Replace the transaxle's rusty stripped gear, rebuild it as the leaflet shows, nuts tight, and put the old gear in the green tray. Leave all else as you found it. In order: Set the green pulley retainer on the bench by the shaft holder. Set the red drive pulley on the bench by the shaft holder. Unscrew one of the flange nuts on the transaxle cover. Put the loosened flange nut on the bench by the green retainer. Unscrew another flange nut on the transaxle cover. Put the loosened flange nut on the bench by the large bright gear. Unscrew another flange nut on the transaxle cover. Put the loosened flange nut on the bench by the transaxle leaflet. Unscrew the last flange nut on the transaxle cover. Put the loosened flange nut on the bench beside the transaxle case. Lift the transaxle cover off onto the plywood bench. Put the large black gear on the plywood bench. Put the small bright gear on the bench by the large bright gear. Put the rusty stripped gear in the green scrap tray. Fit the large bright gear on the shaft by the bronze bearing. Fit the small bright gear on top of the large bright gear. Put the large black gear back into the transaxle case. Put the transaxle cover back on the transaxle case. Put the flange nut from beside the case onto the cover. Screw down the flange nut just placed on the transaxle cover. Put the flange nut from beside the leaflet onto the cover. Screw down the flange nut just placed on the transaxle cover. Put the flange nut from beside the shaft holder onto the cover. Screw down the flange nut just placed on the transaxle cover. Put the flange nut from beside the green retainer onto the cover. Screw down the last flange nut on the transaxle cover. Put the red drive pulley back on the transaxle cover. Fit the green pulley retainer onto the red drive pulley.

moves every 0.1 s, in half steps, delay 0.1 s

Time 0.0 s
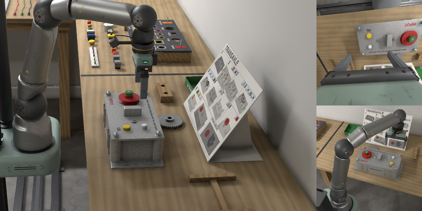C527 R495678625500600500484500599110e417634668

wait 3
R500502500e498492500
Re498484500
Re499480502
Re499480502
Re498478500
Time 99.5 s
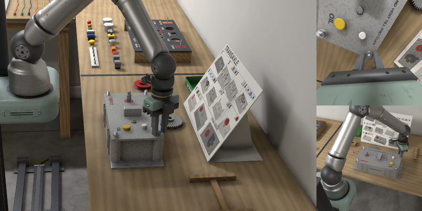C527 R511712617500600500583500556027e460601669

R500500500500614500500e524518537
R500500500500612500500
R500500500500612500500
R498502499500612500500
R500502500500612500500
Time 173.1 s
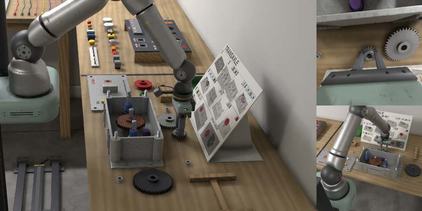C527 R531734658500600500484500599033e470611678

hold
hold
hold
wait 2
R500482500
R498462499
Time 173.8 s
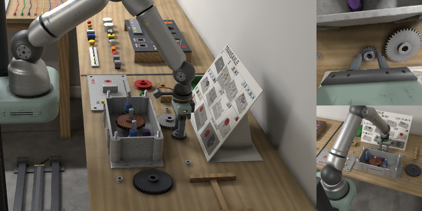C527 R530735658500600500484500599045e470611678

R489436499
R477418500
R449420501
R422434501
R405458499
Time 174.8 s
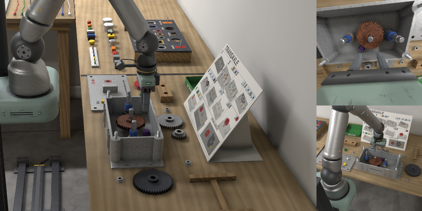C527 R496710658501600500484500599045e438585678

R467498500
R490500501
hold
hold
R500516498
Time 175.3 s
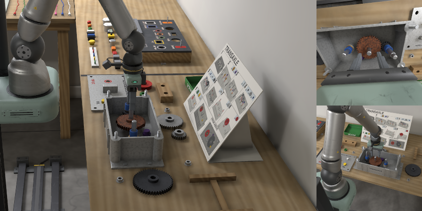C527 R487710658500600500484500599045e433582678

R500534498
R502542500
R500544502
R498540500
R500532500
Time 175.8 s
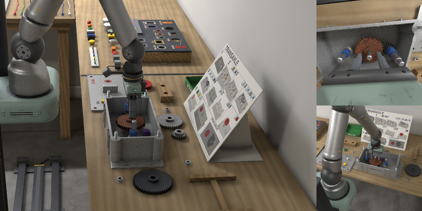C527 R487719658500600500484500599045e440585677

R500520500
R500510500
R500504500
hold
hold
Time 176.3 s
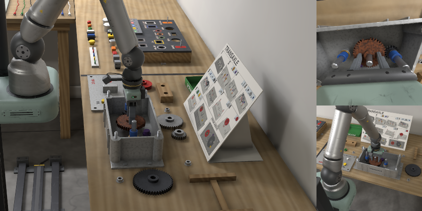C527 R487724658500600500484500599045e444588676

R500500500500500500460
R500500500500500500460
R500500500500500500460
R500500500500500500490
R500500500500500500490
R500500500500500500490
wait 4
R500482500
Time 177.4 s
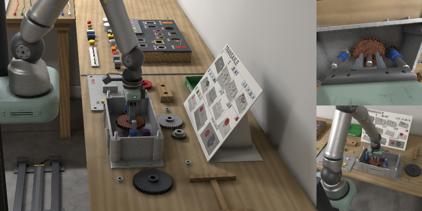C527 R487724658500600500484500599034e444588676

R500462500
R500446500
R500438500
R500436500
R500436502
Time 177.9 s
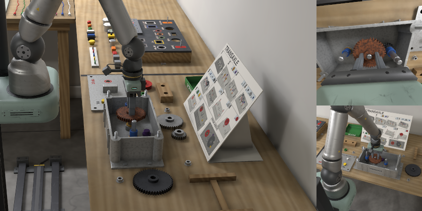C527 R487716658500600500484500599034e436583678

R503424503
R502410510
R503408530
R507418554
R510448580
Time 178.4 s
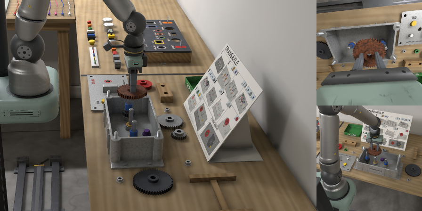C527 R487692661500600500484500599034e419577680

R512480596
R514504606
R514514606
R514516604
R514516604
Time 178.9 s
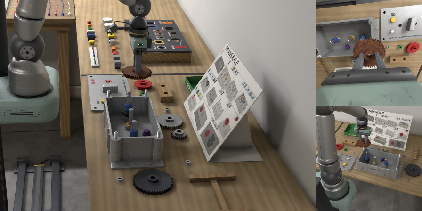C527 R490688684500600500484500599034e417577685

R518518603
R526518601
R537518596e549522547
R548518591
R560518584
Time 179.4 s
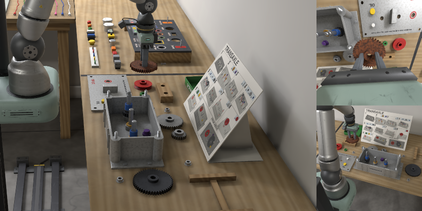C527 R497694715500600500484500599034e428581695

R570520573
R582520562
R590518554
R596516544
R598516535
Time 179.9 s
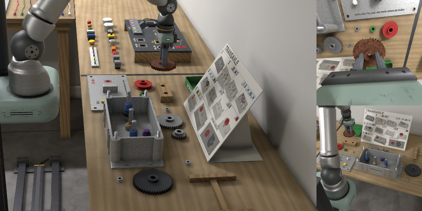C527 R515700734500600500484500599034e446593707

R599516533
R601516532
R601518530
R598522529
R592536528
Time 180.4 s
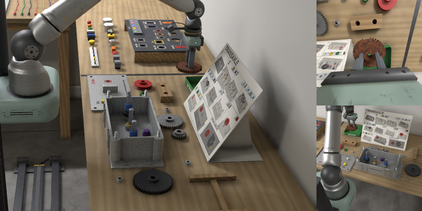C527 R545706745499600500484500599034e466615715

R581552525
R553562513
R526558504
R508534500
R504512499
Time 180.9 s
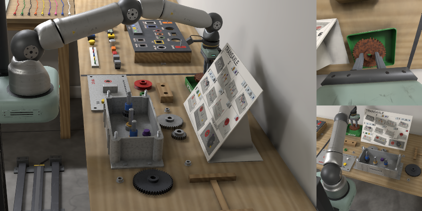C527 R562720751500600500484500599034e479645718

hold
R500498498
hold
hold
hold
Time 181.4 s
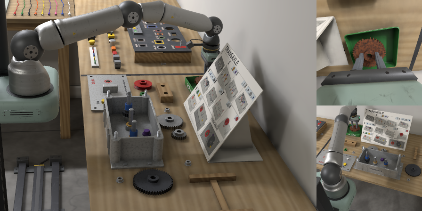C527 R562724751500600500484500599034e480647718

hold
R500508500
R500520500
R498528500
R498528500
R500524500
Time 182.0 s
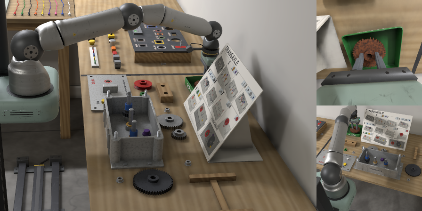C527 R562729751500600500484500599034e480649718

R500520500
R500510498
R500508500500500500511
R500502500
hold
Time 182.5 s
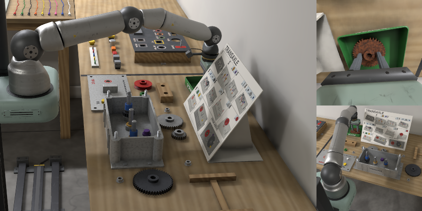C527 R563734751500600500484500599045e481653719

hold
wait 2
R500492500
R500480500
R500470500
R496462499
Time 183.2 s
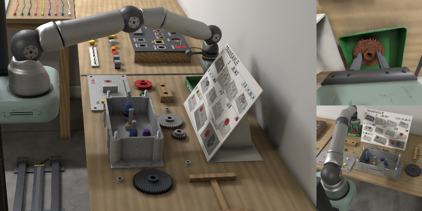C527 R563732751500600500484500599045e481651719

R484444496
R467432492
R440446482
R417470476
R402488471
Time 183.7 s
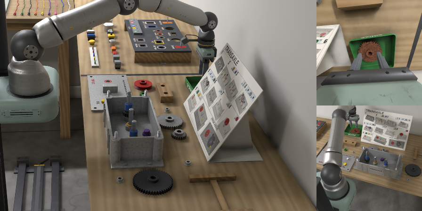C527 R555718749500600500484500599045e475631717

R398502470
R395510469
R397512466
R406512454
R418514438
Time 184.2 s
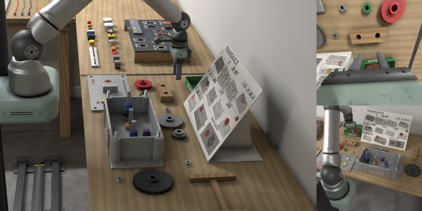C527 R527718740501600500484500599045e459606713

R443514420
R470514405
R494514396
R513512396
R521510396
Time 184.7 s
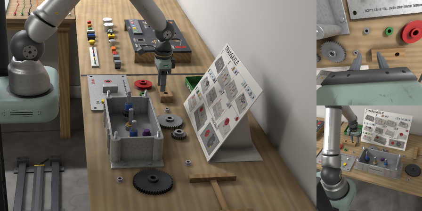C527 R514721720500600500484500599045e454597702

R523512397
R524516399
R523522403
R518530425
R511534452
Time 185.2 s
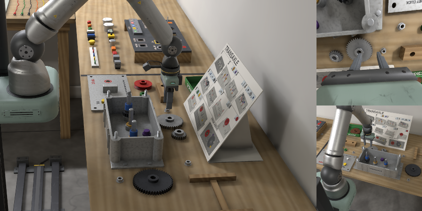C527 R521726689500600500484500599045e460600688

R505522478
R502506493
hold
R500500500
R500502500
R500508500
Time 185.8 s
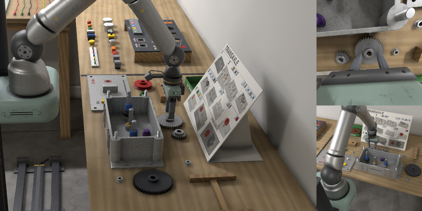C527 R522730682500600500484500599045e463603684

R500516500
R500518500
R500514500
R502510500
R502508500
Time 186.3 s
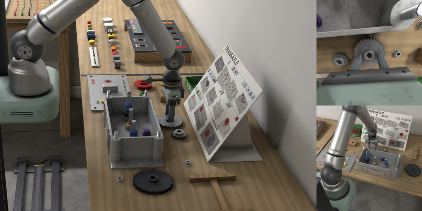C527 R522734682500600500484500599045e465605684

hold
hold
R500500500500500500460
R500500500500500500460
R500500500500500500460
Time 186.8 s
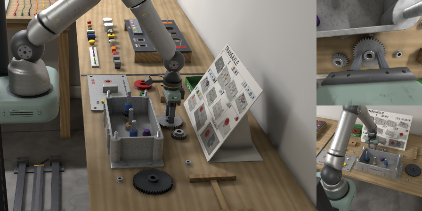C527 R523735682500600500484500599043e466606684

R500500500500500500490
R500500500500500500490
R500500500500500500490
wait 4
R500490500
R498476500
R498442499
R497414497
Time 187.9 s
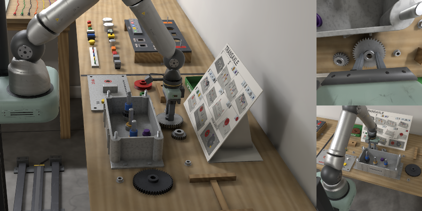C527 R522732682500600500484500599034e465605684

R492394494500502500500
R485390489
R470398479
R455412468
R437436456500502500500
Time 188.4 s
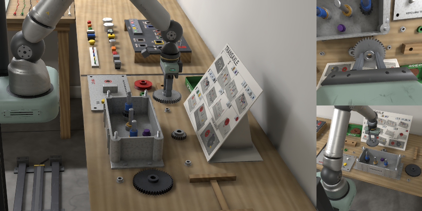C527 R517705679500600500485500599034e449591683

R422460445
R414474439500502500500
R415480441
R423500447500502500500
R432522453
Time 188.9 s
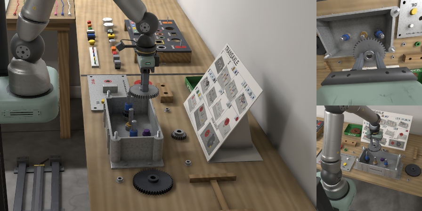C527 R495696663500600500486500599034e429580678

R457542470
R478552485
R493538496
R498516499
R500502500
